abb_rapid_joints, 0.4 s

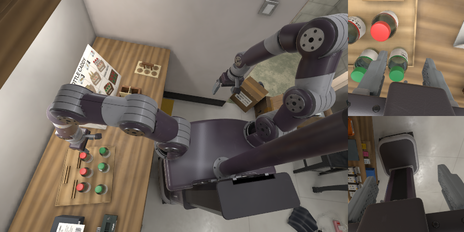R joints -13 7 19 127 0 26 13, 326 -126 334, 0 0 -100, 0 -100 0, 94. L joints 76 44 33 83 1 21 -1, 159 580 155, 1 0 -100, 97 -25 1, 56. Torso joints 878. Base. Camera -103 275 1019, 40 -16 -90, -13 -98 12
T_ROB_R: MoveAbsJ [-13.0,7.5,19.2,127.4,0.1,26.0,12.9], vmax, fine, tool0;
T_ROB_R: g_MoveTo 94.0;
T_ROB_L: MoveAbsJ [76.0,43.7,32.8,82.6,0.9,20.7,-1.1], vmax, fine, tool0;
T_ROB_L: g_MoveTo 56.2;
Set_torso [878.4];
Set_base [0.0,0.0,0.0];

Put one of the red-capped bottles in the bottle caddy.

T_ROB_R: MoveAbsJ [-12.9,7.5,19.2,127.4,0.0,26.0,12.9], vmax, fine, tool0;
T_ROB_L: MoveAbsJ [82.2,46.7,30.4,78.3,-0.5,24.2,-6.1], vmax, fine, tool0;
